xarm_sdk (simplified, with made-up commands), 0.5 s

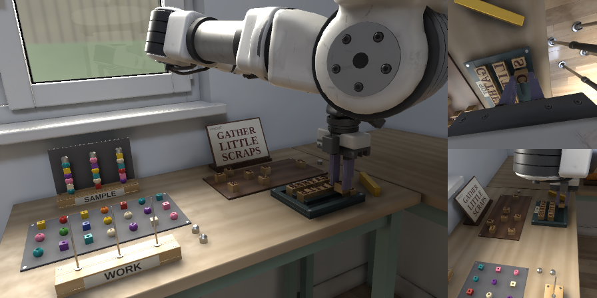R 421 -332 46, 0 0 -100, -94 35 0, 25. Base. Camera 129 339 336, 67 -69 -27, -72 -69 -6
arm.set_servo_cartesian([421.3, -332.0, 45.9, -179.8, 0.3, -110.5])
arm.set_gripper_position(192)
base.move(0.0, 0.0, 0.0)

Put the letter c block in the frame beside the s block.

arm.set_servo_cartesian([421.5, -333.0, 39.0, -179.8, 0.2, -110.5])
arm.set_gripper_position(107)
base.move(-0.2, 0.0, 0.0)
